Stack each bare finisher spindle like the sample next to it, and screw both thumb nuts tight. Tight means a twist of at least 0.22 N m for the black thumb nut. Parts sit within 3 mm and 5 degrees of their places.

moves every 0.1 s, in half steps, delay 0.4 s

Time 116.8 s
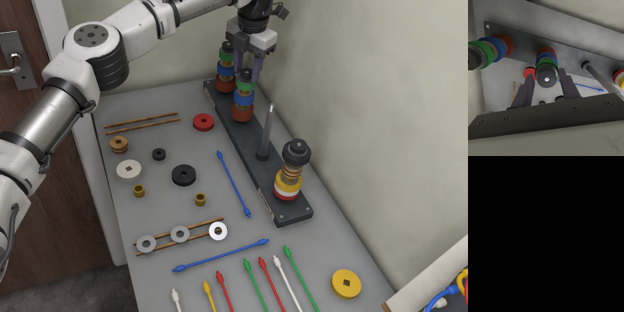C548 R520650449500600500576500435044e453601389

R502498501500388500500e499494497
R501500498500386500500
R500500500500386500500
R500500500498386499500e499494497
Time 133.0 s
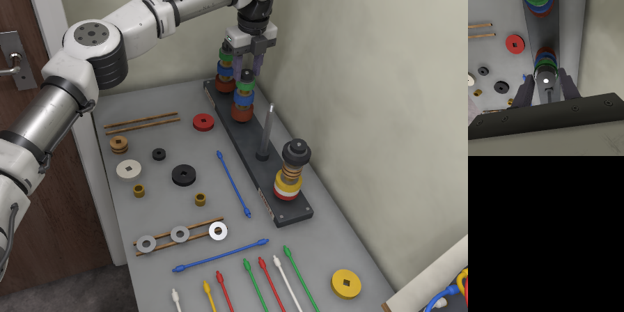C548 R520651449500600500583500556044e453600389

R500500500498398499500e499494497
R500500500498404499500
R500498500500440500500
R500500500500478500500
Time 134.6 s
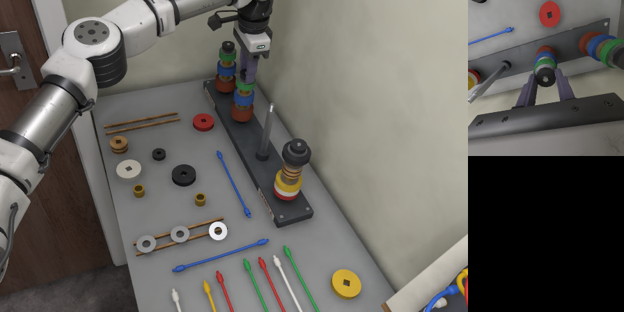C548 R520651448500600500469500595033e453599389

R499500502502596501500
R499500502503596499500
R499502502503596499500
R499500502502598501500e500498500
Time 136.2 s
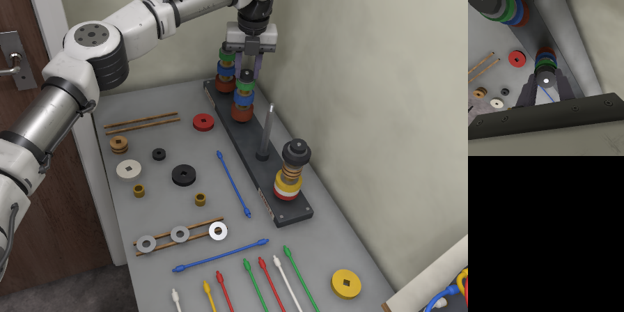C548 R520651449500600500600500493032e453600389

hold
hold
R498500499500504500515
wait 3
R500500500
hold
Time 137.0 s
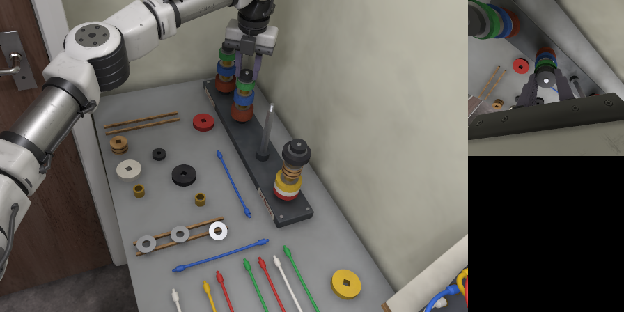C548 R520651449500600500597500475032e453601389

hold
hold
R488478497
R469458495503502499530
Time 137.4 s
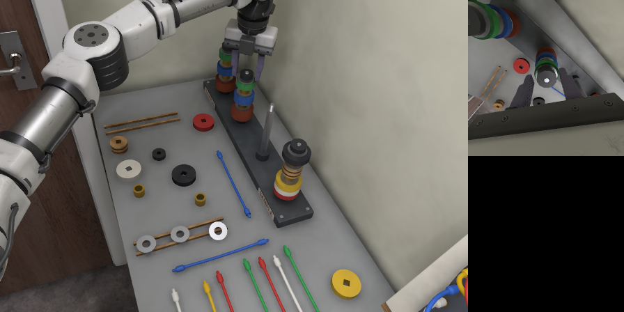C548 R520651449500600500597500474047e453601389

R444464493511510496500e403472517
R424486489518520495500e365474515
R419516491520528494500
R424542493521530492500
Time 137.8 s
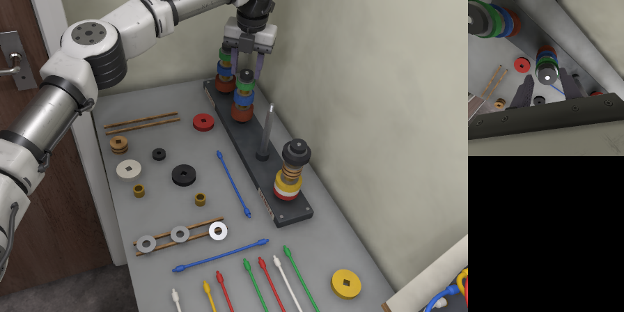C548 R519648448500600500596500474047e452600389

R444568499520530489500
R463582506521530487500e410546496
R479588508521528487500e433550495
R487584510518526488500e445548491
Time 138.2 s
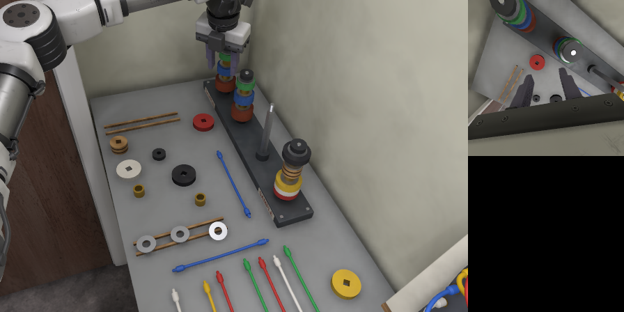C548 R504647447505599513591501459047e427596392

R492576509514524489500
R494562508513520490500
R496548505510514491500
R497536501507510494500
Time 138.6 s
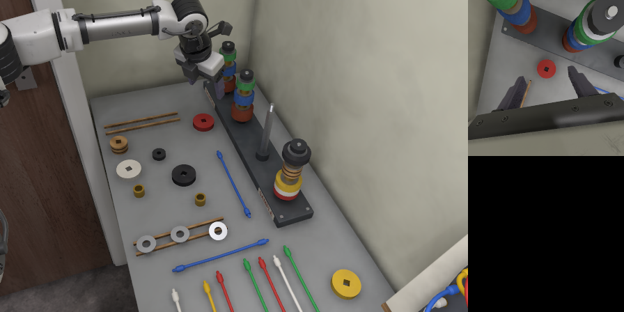C548 R496664448518595525580500441077e407604391

R498522499504506495500
hold
hold
hold
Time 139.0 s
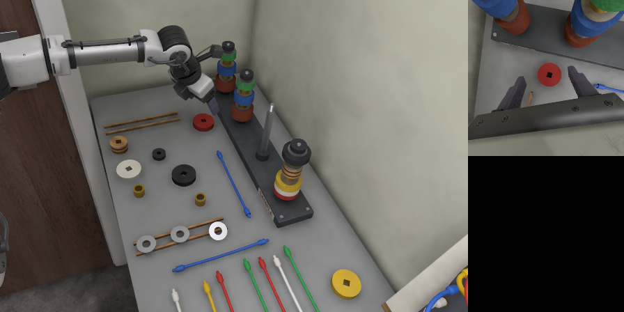C548 R495676449528591530572500430077e399614390

R503522499
R503544499
R503552499499500502500e506520501
R503546499e508516501
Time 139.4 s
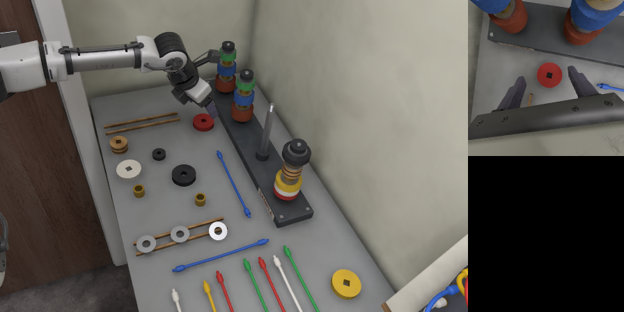C548 R495678449530590530571500429077e398617389

R500532500500500500500e503514499
R498520499e502508501
R500510500e502502501
R500506500e504504502
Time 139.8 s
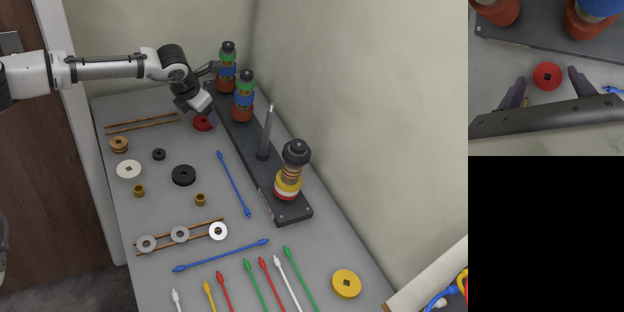C548 R496687449530591530570500429077e399620389

R500502500500500500474
hold
hold
hold
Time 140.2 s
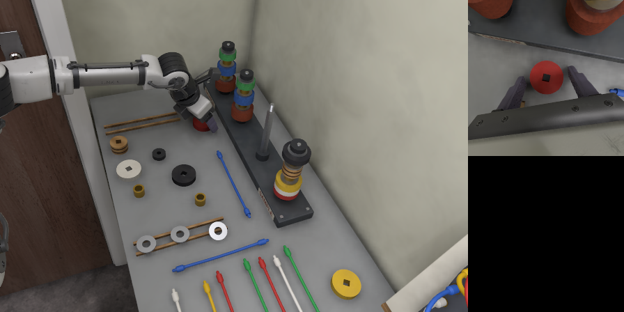C548 R496691449530591530571500429077e399622389

hold
hold
R500500500500500500494
hold
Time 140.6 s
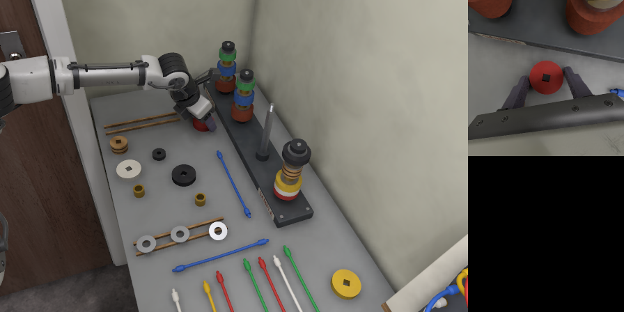C548 R496691449530591530571500429059e399622389

hold
hold
R498472499
R493442497500500500496
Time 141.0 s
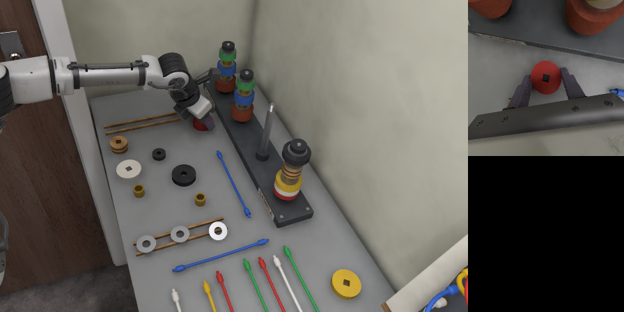C548 R496691449530591530571500429051e399622389

R476420490500500500508
R464414478
R482414457498498499500e463446484
R511420439498498499490
R539428430499500502509
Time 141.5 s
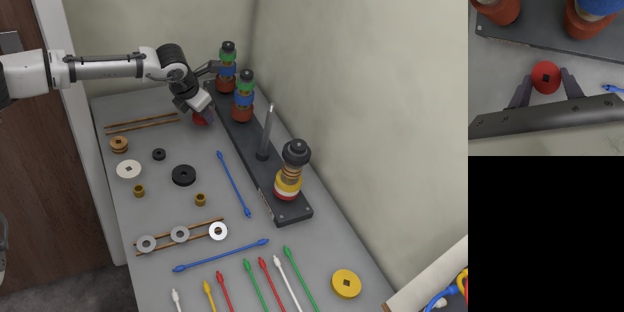C548 R494683448530591530571500429051e398619389

R554434430
R563440429500498500500e536458511
R565442430e541456511
R561446435e542462509
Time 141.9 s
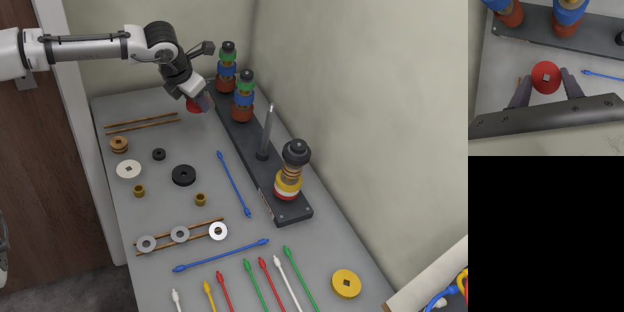C548 R493665438530591530571500430052e391609387

R535468459e526482505
R513488486e508494501
Re500498500
R499500502498500499500
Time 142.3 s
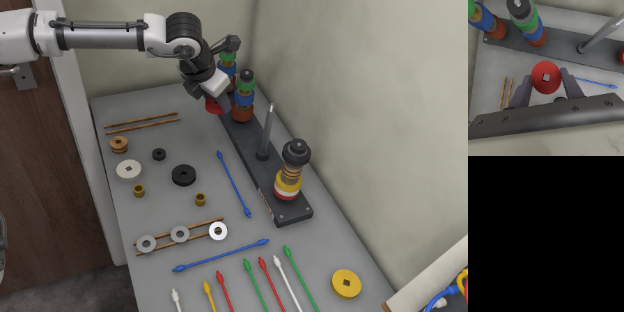C548 R505652423529591531572501431051e398600388

hold
hold
R516480489
R534458478
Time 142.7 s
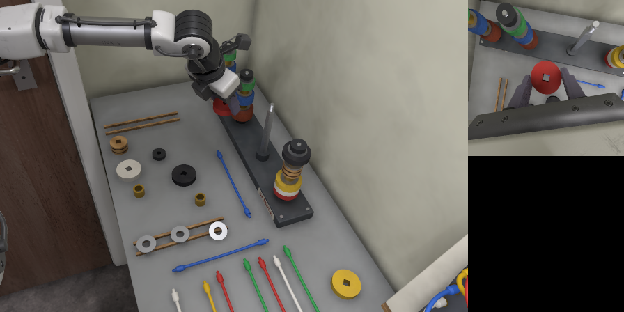C548 R508649420529591531572500431052e402597389

R548450469
R555456465500498500500e555468504
R556470466e555474504
R550488470e549484504
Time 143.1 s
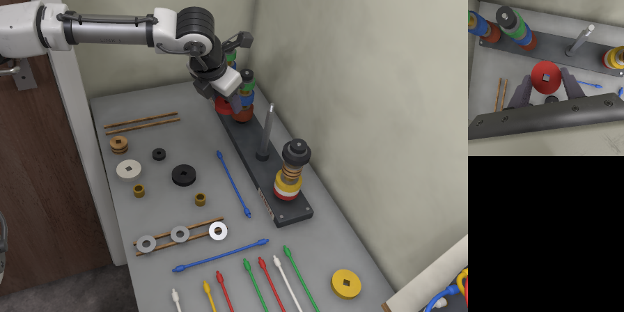C548 R510647419529591530572500431052e403597389

R539500476
R527504483
R515502491
hold
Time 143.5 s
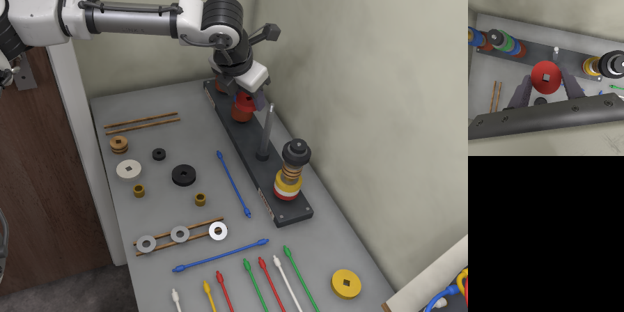C548 R522639411529591530573500431052e413591390

hold
hold
R510502513
R522502525500498500500
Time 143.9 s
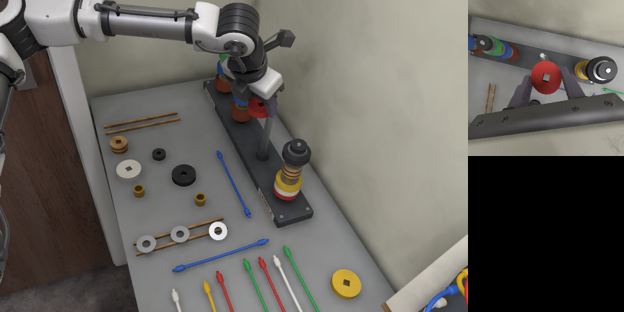C548 R527639408529591530573500431052e419590391

R527504529
R525504528
R520504524
R514504517
R509506510
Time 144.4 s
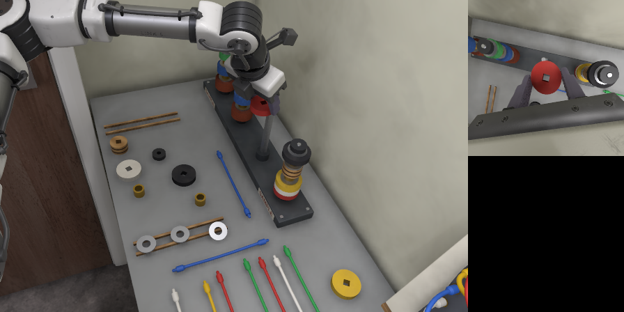C548 R529640411529591531573500432052e421591391

R503508503
R500512500e498496499
R500516500e496500500
R500520500
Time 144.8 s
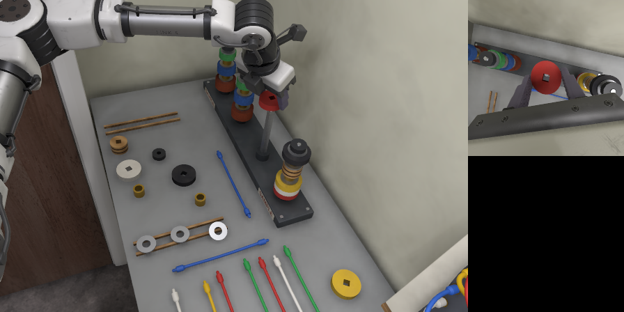C548 R533641416529591530573500432052e426593392

R500522500
R500520500
R500518500
R500518500
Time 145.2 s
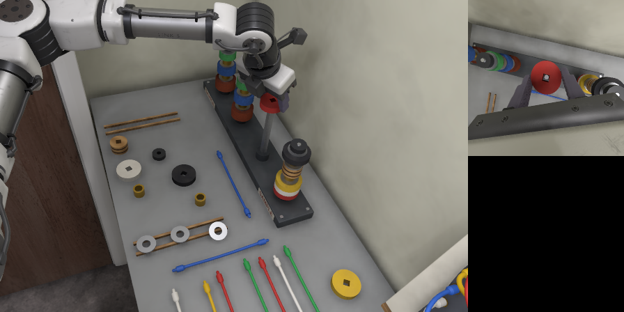C548 R534643416529591531573500432052e427593392

R500524500
R500548500500500500496
R499572502e502530505
R499572502e500530504
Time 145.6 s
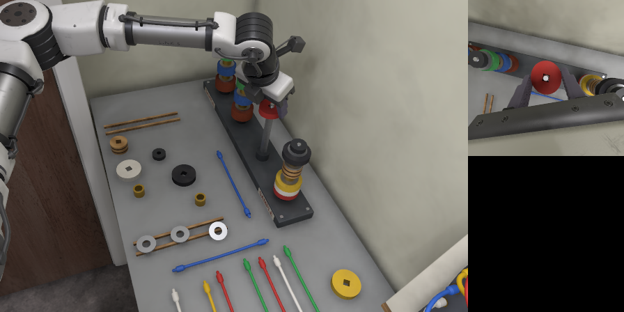C548 R534647416529591531573500432052e426596392

R497570501500498500492e505530504
R499572502
R499570502
R499570502
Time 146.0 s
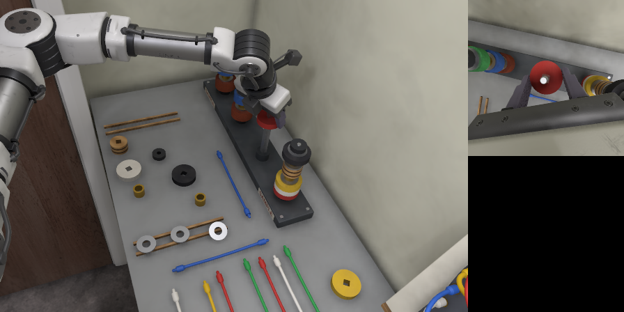C548 R534656416529591531573500432055e426600393

R499566502
R499546502
R499522502500500500516
hold
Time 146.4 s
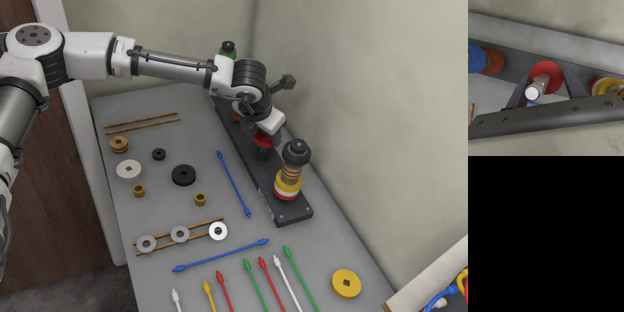C548 R534671416529591531573500432056e427607394

hold
hold
hold
hold
